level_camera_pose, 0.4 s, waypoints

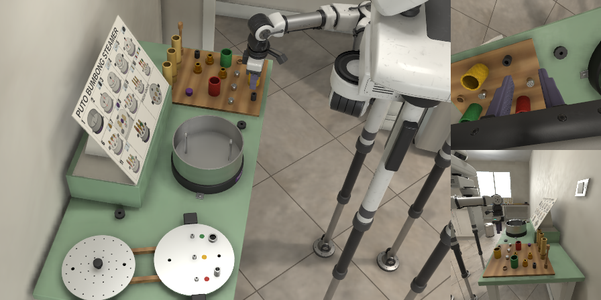R 162 1337 1395, 0 100 -1, -22 -1 -97, 38. Base. Camera 1481, 4 77 63, 100 -5 0
R541834599500600499478499403038 B500500500

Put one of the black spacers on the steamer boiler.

R542851610500600500478500403038
